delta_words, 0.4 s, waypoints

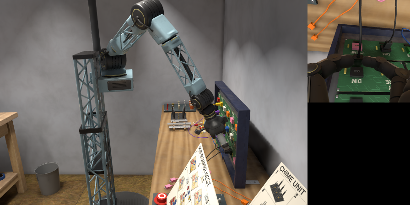R 330 567 1115, 43 90 1, 2 -2 100, 14, tips 0 -21 158, 30 122 159, 0 16 159, -30 121 160. Base. Camera 753, -1 28 96, 100 5 0

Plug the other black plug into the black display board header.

R right 13 up 9 away 2 tipnear 2 tipright 1 close 14t500511494i500500500m500485493r500500500 B500500500
